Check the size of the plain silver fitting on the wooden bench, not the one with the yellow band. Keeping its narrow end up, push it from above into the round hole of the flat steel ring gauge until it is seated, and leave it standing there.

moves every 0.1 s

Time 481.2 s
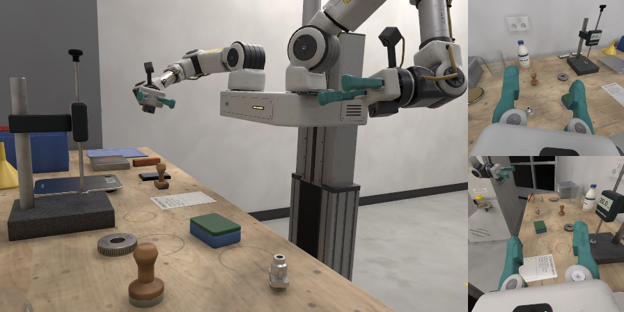C510 R445509496537507407410478463072e460477609 L535501397403507478481529594072e582428447

L500499501
L499501499501499499500
R500499501 L497504498503497498500
R500499501 L495510495506494496500
L492514493508490494500
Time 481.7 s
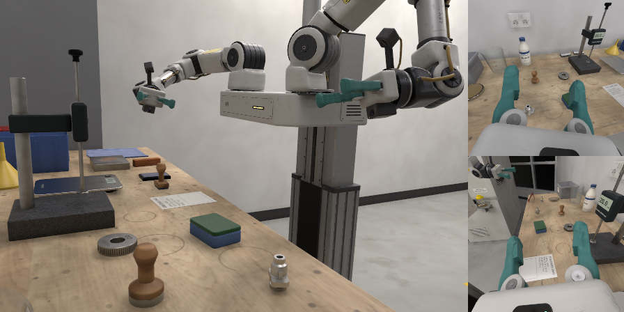C510 R445509496537507407410478463072e460477609 L534502396404510475478525594072e582428447

L490517491510488492500
L488519490511487492500
L489520489512487491500
L489520489512486491500
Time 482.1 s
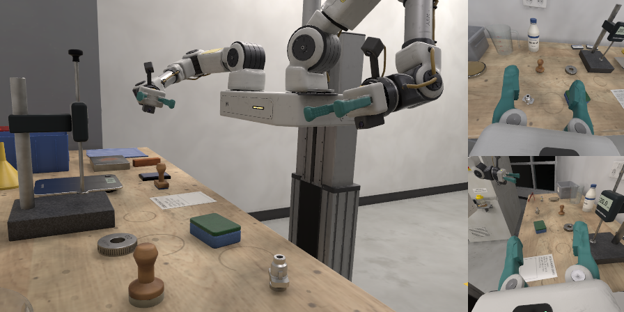C510 R445509496537507407410478463072e460477609 L530510392410524462465515593072e579427446

L489520489512486491500
L489520490512486491500
L489520490512486491500
L490520490512486490500
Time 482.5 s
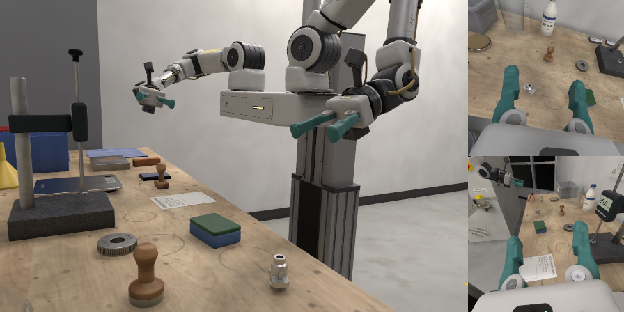C510 R445509496537507407410478463072e460477609 L526518387422540452450505586072e575426444

L489520490512486490500
L490520491512486490500
L490520491512486491500
L490519491512486491500e475498488
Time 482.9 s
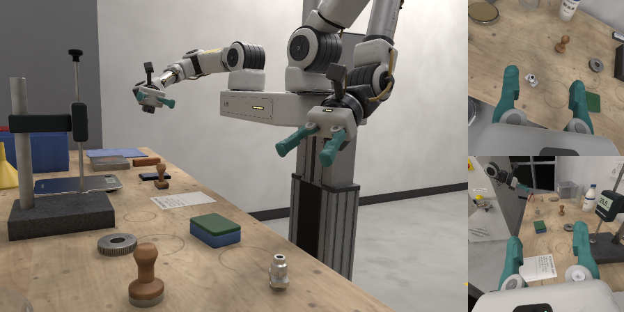C510 R445509496537507407410478463072e460477609 L522526383437557448435498576072e570426440

L491518492512486491500e467496489
L493516493512486490500e463495491
L494515494512486491500e465496494
L496514495512486491500e465497495
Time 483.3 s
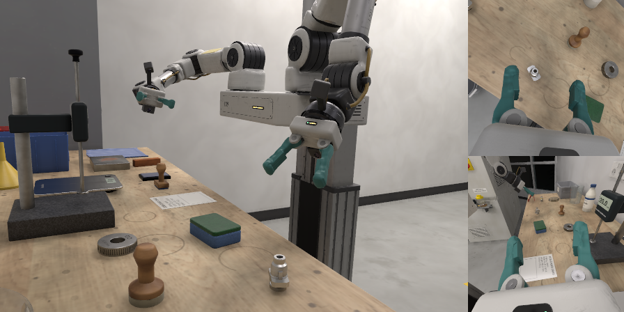C510 R445509496537507407410478463072e460477609 L518534380453572449422494562072e558425436

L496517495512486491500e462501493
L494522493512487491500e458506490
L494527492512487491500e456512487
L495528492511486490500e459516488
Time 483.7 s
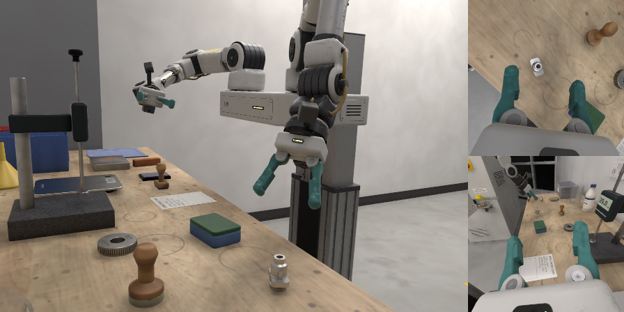C510 R445509496537507407410478463072e460477609 L516542377470584455412494547072e543427431

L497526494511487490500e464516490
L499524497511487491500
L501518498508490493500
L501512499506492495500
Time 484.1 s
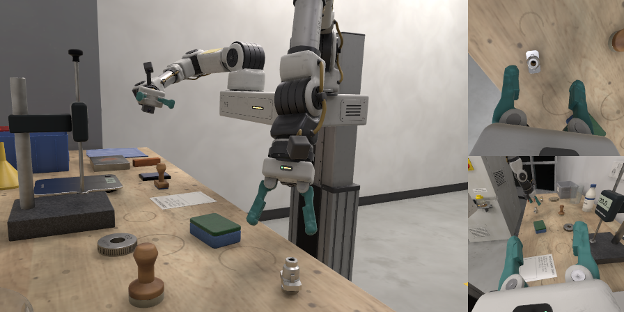C510 R445509496537507407410478463072e460477609 L515552375487593465405498531072e532433427

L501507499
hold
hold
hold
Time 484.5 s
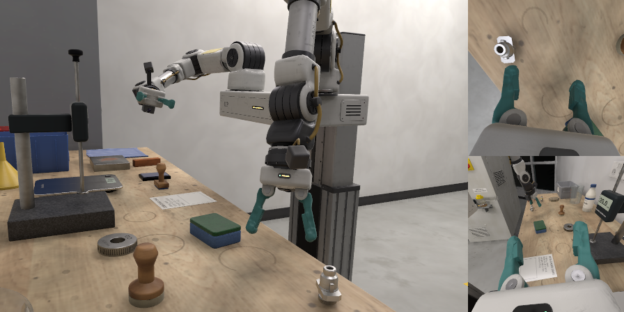C510 R445509496537507407410478463072e460477609 L515554375490594467404500528072e530435426

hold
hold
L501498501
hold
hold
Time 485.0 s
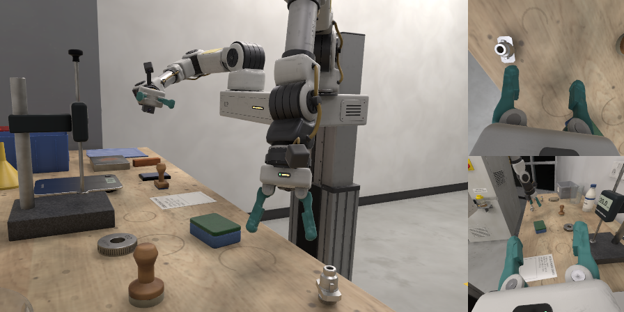C510 R445509496537507407410478462072e460477609 L515554375490594467404500528072e530435426

hold
L508499498
L516500494500499499493
L527500489
L533501485501500500489
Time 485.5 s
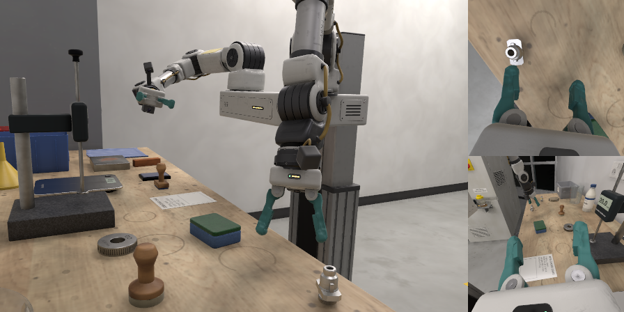C510 R445509496537507407410478462072e460477609 L521554373491594467404501527066e534435425

L534502484
L529505485500500500496
L518510489
L509515492500500500496
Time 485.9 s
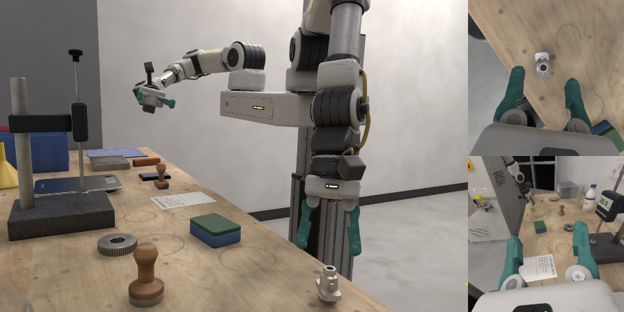C510 R445509496537507407410478463072e460477609 L532556367491594467404500527057e546439421

L502518494
L500519495
L500517496
L500514497499500500500
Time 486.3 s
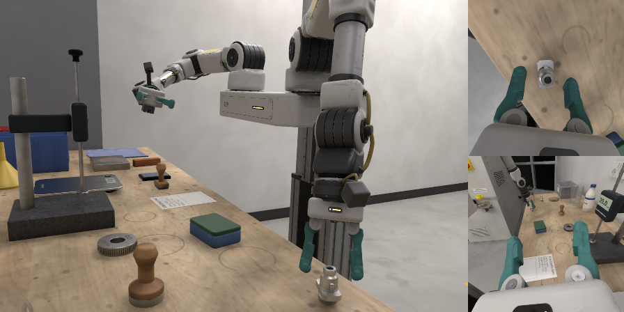C510 R445509496537507407410478462072e460477609 L532564365491594468404500527053e546446418

L500507499
L500502501499500500497
hold
L501499501500500500460
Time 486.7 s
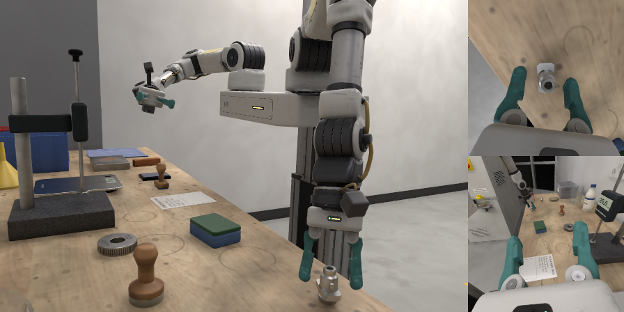C510 R445509496537507407410478463072e460477609 L532566364491594467404500527050e545448417

L501499500500500500460
L500499500500500500465
L500499501
hold
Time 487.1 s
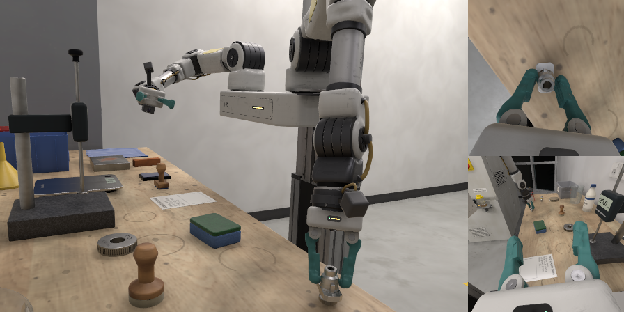C510 R445509496537507407410478463072e460477609 L532566364491594467404500527023e545448417

hold
L499491502
L495481504500501501500
L485471508501503501500
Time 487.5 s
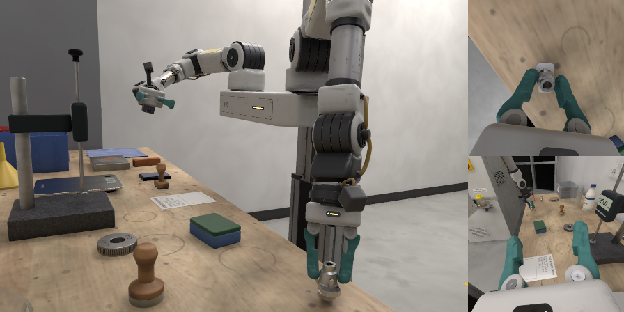C510 R445509496537507407410478462072e460477609 L531563365491594467404500527023e545445418

L474468513501505502500e506477513
L461476519502507503500
L453487522502508504500
L447496525502509504500
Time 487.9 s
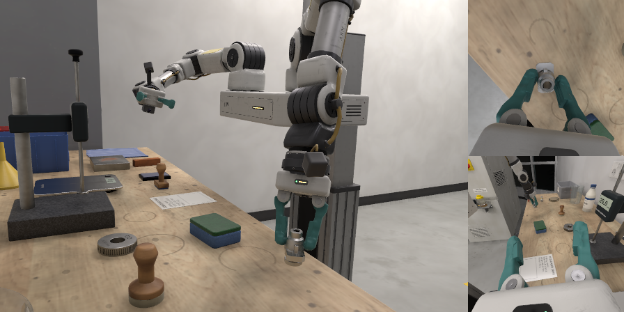C510 R445509496537507407410478463072e460477609 L517555371485594470406496535023e544438422

L446499526502509504500
L446499526502508504500
L447498526502508504500
L447498526502508503500
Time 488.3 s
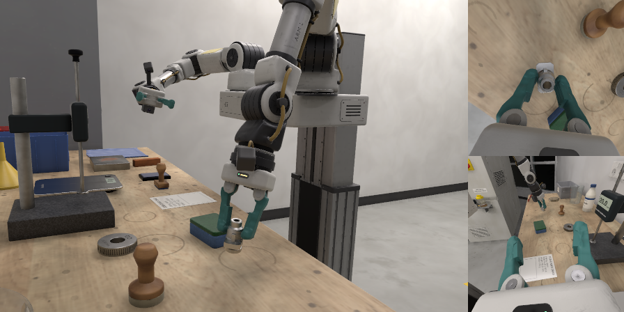C510 R445509496537507407410478462072e460477609 L496555380477594475411491545023e534438423

L448498526502508503500
L448499525502508503500
L447499526502508504500
L447498526502508504500
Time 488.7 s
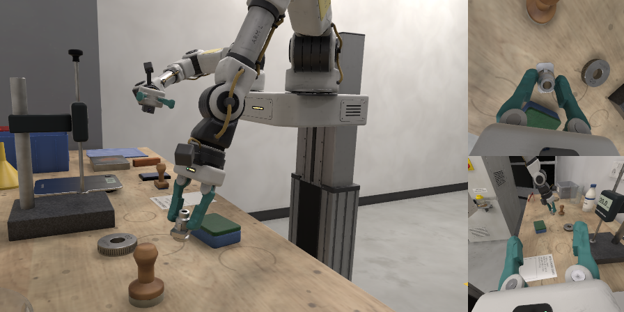C510 R445509496537507407410478463072e460477609 L475555389471594480417486554023e524440425

L448498526502508504500
L451498524502508504500
L456499522502507504500
L465503517501506503500
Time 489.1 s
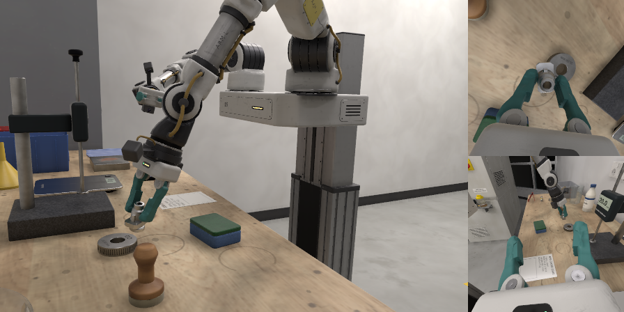C510 R445509496537507407410478463072e460477609 L455555398465593486424481562023e517445425

L474508513501504502500
L482511509500503502500
L489512506500502502500
L495508503
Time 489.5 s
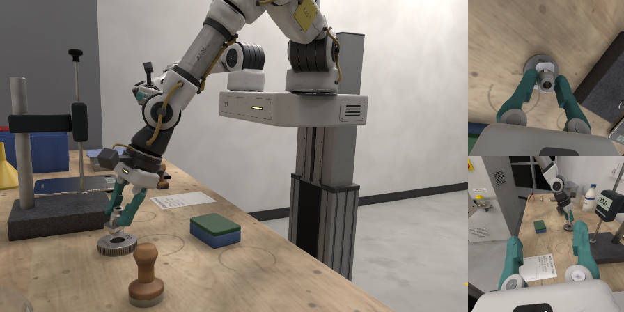C510 R445509496537507407410478463072e460477609 L446559401462592489428479566023e512450425

hold
hold
hold
hold
L503501501
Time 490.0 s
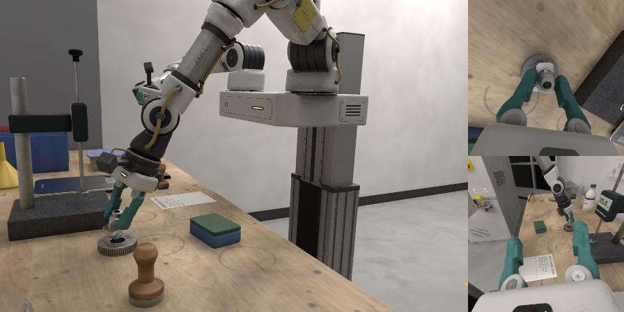C510 R445509496537507407410478463072e460477609 L446560402462592489428478566023e511451425

L504503501
L504504501
L503503500
L502502500
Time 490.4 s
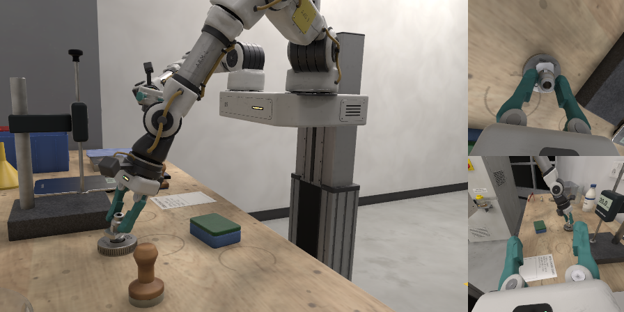C510 R445509496537507407410478463072e460477609 L447562402462592489428478566023e511452425

L503500499
L503499499499500499500
L503500499498500498500
L502500500496500496500
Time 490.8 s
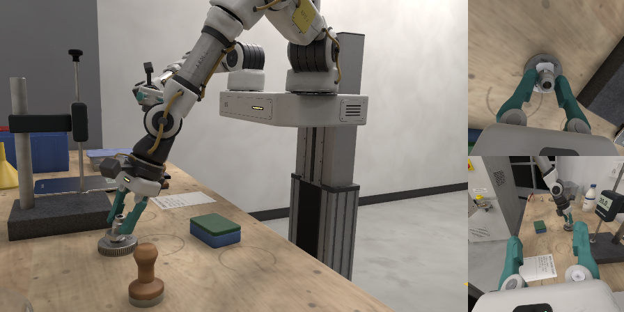C510 R445509496537507407410478463072e460477609 L447562401463592488428480566023e510452425

L501499501494500494500
L500499502493500493500
L499499502493500492500
L499499502493500492500
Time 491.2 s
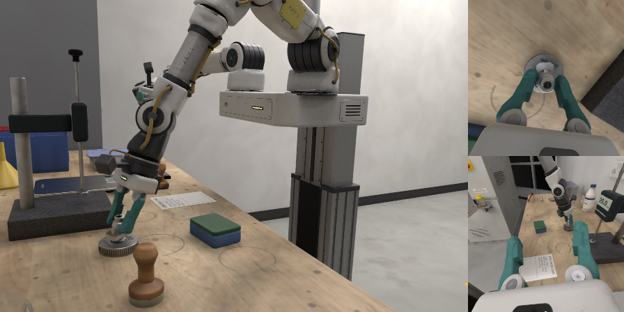C510 R445509496537507407410478462072e460477609 L447563402472594480426492567023e502449433

L499500502494500493500
L499501502496500496500
L500502501
hold
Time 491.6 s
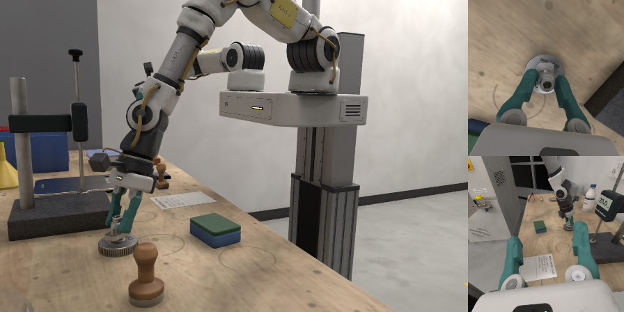C510 R445509496537507407410478463072e460477609 L447563402478594474426501567023e497450438

hold
L501499501
hold
hold
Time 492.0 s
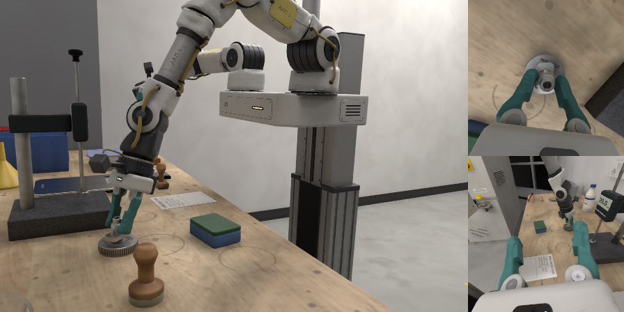C510 R445509496537507407410478463072e460477609 L447564402478594474426501567023e497450438

L501502501
L501504501
L501506501
L501505500
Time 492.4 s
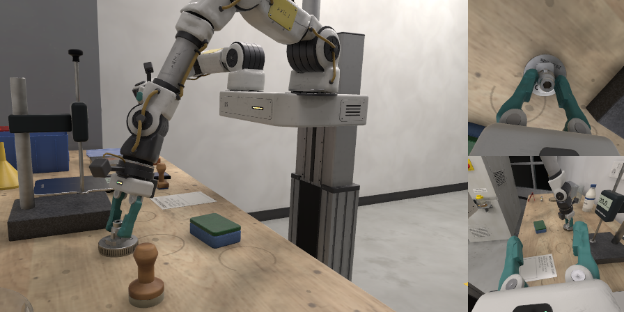C510 R445509496537507407410478463072e460477609 L447565402478594474426501567023e496451438

L501502500
L501502500
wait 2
L501500500
L501500500500501500527
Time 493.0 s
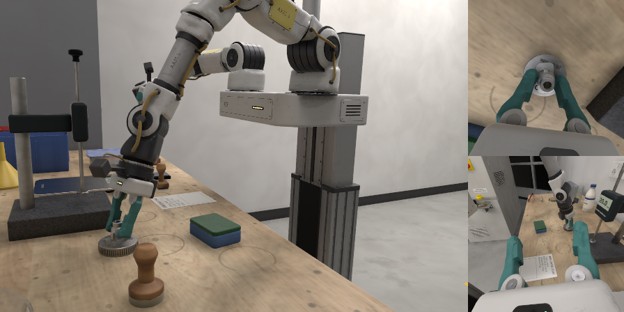C510 R445509496537507407410478463072e460477609 L447565402478594474426501567023e496452438

L501499500
hold
hold
hold
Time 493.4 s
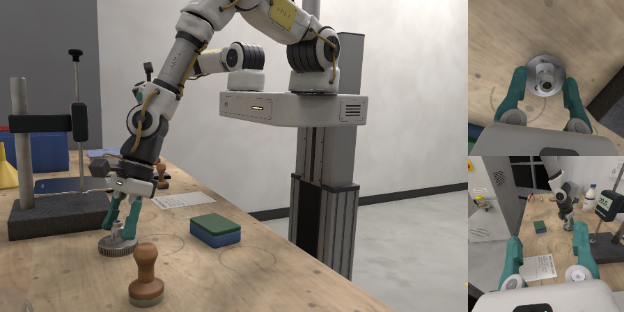C510 R445509496537507407410478463072e460477609 L446565402478594474427501568051e496452438

hold
L501497501500500500506
L503488502e501491504
L504476504500500500508
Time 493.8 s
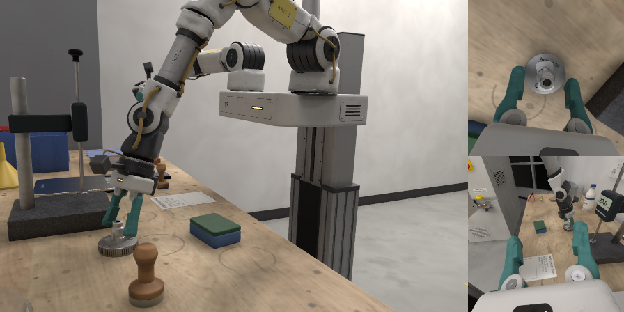C510 R445509496537507407410478462072e460477609 L447563402478594474427501568061e496450438

L507460507
L509450509500500500506
L511446511
L512448511
